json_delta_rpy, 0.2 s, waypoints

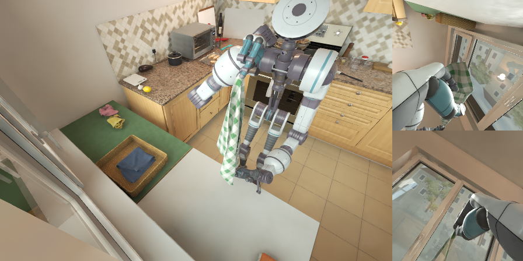R 669 22 1584, 83 7 -55, 54 6 84, 0, tips 14 50 153, 26 60 154, 9 56 78. L 646 103 995, 65 11 75, -17 99 0, 24, tips 22 -27 153, 22 -88 155, 8 -54 93. Base. Camera 1164 235 1859, -54 -45 -71, -62 79 -4

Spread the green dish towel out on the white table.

{"right": {"position": {"x": -0.1, "y": 0.2, "z": 0.4}, "thumb": {"thumb_x": 9.8, "thumb_y": 29.5, "thumb_z": -11.9}, "index": {"index_x": 4.9, "index_y": -25.9, "index_z": -13.1}, "middle": {"middle_x": 0.0, "middle_y": 0.0, "middle_z": 0.1}}, "left": {"position": {"x": 8.2, "y": -19.3, "z": -0.5}, "rotation": {"roll": 0.5, "pitch": -2.0, "yaw": 0.0}, "grip": 0.11, "thumb": {"thumb_x": 0.3, "thumb_y": -10.1, "thumb_z": -1.0}, "index": {"index_x": 1.1, "index_y": 10.1, "index_z": -0.9}, "middle": {"middle_x": 0.0, "middle_y": 0.0, "middle_z": -2.0}}, "base": {"forward": 0.1, "left": -0.2, "turn_left": 0.0}}
